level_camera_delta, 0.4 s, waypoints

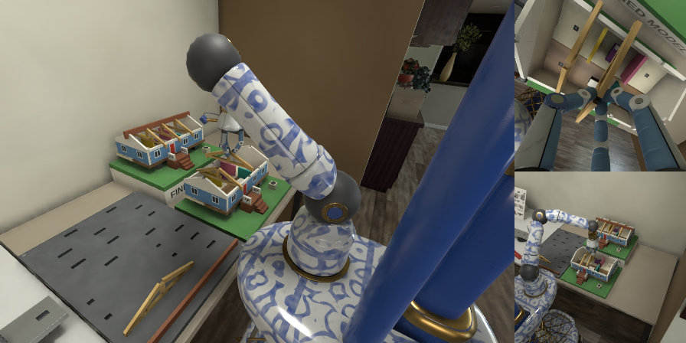R -76 377 762, -1 100 -2, 45 3 89, 4, tips 0 -14 146, 8 5 145, -5 5 146. Base. Camera 558, 3 51 86, 100 -7 0

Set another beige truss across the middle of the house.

R507518513501504500496t500510494i490494494m512492492 B500500500
